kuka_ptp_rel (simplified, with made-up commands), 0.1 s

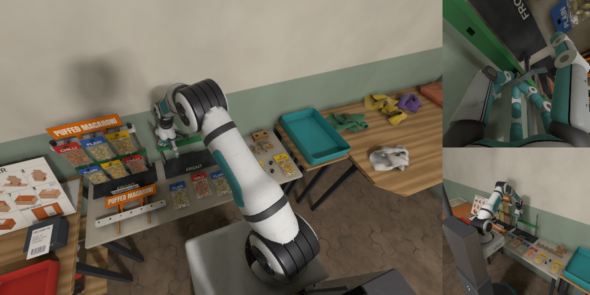R joints -16 55 77 8 37 -79, 714 207 212, 16 13 -98, 1 99 13, 9, tips 0 -20 145, 89 -29 145, 5 8 143, -5 8 143, -32 -11 151. Torso joints 788. Base. Camera 14 163 1007, 57 -20 -79, -33 -94 0

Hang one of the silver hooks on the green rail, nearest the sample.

GRIP(31.5)
